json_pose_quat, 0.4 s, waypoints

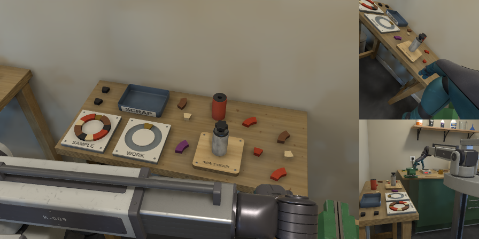R 63 -596 166, 0 0 -100, 100 -6 0, 90, tips 15 -5 122, 23 99 120, 6 100 123, -9 31 78, -19 32 71. Base. Camera -318 -426 883, 70 2 -71, 0 -100 -2
{"arm": {"position": [0.063, -0.596, 0.166], "rotation": [0.001, -0.729, -0.685, -0.002], "gripper": 0.090, "thumb": [0.015, -0.005, 0.122], "index": [0.023, 0.099, 0.120], "middle": [0.006, 0.100, 0.123], "ring": [-0.009, 0.031, 0.078], "little": [-0.019, 0.032, 0.071]}, "base": [0.000, 0.000, 0.000]}

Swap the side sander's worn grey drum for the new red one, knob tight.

{"arm": {"position": [0.156, -0.578, 0.180], "rotation": [-0.001, -0.834, -0.552, 0.000], "gripper": 0.062, "thumb": [0.015, 0.009, 0.122], "index": [0.023, 0.086, 0.123], "middle": [0.006, 0.087, 0.123], "ring": [-0.009, 0.032, 0.078], "little": [-0.018, 0.032, 0.071]}}
